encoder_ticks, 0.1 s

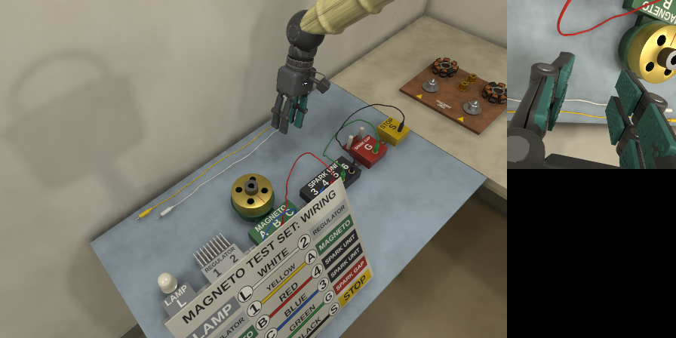R joints 130 33 10 89 -16 -50 -2, 782 -384 966, -6 32 -95, 8 95 31, 44. Torso joints 691. Camera 370 102 1626, 45 -38 -81, -71 -70 -7
3531,2421,2158,3064,1871,1484,2026,44,691

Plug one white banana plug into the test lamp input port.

3492,2347,2170,3025,1967,1448,2177,44,691
